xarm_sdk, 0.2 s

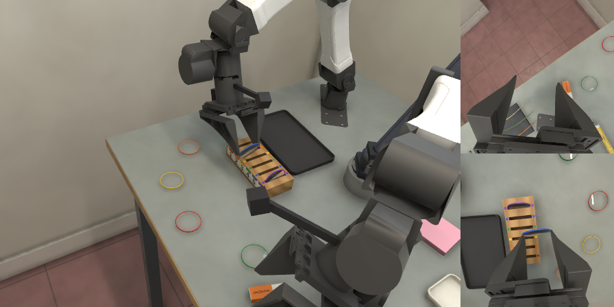R 269 30 83, -21 32 -93, 71 70 8, 49. L 217 389 156, 50 18 -85, -9 -96 -25, 75. Camera 241 663 621, 7 -74 -66, -99 -15 6
right.set_servo_cartesian([269.0, 30.2, 83.3, 175.2, -21.8, 136.0])
right.set_gripper_position(552)
left.set_servo_cartesian([217.5, 388.8, 156.5, -163.4, -27.9, -13.2])
left.set_gripper_position(850)

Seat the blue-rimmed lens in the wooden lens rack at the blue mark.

right.set_servo_cartesian([245.6, 31.1, 76.8, 177.5, -28.9, 133.1])
right.set_gripper_position(514)
left.set_servo_cartesian([217.5, 388.8, 156.3, -163.5, -27.9, -13.2])
